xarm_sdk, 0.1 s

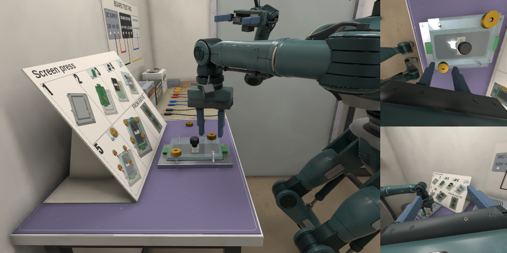R 438 -96 343, 76 65 -7, 65 -75 13, 110. L 518 164 55, -1 -1 -100, 95 -30 -1, 42. Base. Camera 543 748 304, 5 -93 -37, -100 -4 -4
right.set_servo_cartesian([438.4, -95.9, 343.1, 118.3, -81.5, 102.6])
right.set_gripper_position(850)
left.set_servo_cartesian([518.1, 164.4, 54.6, -179.6, 0.5, 72.3])
left.set_gripper_position(327)
base.move(0.0, 0.0, 0.0)

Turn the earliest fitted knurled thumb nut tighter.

right.set_servo_cartesian([438.3, -95.9, 343.2, 118.2, -81.5, 102.7])
left.set_servo_cartesian([517.2, 163.9, 49.6, -179.7, 0.5, 72.8])
base.move(-0.1, 0.0, 0.0)
